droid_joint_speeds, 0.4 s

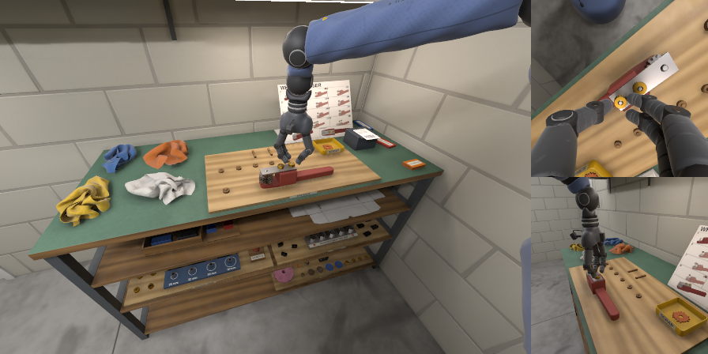R joints 127 32 -122 104 -72 27 100, 764 -191 118, 0 0 -100, 54 84 0, 22, tips 0 -23 177, 15 22 178, -15 22 178. Torso joints 521. Camera 142 -15 511, 79 -9 -60, -12 -99 0

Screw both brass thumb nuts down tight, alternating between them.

[0.08, -0.06, -0.13, 0.01, 0.15, 0.07, -1.75, 0.85, 0.000, 0.000, 0.000, 0.000, 0.000, 0.000, 0.000, 0.000, 0.000, -0.001]
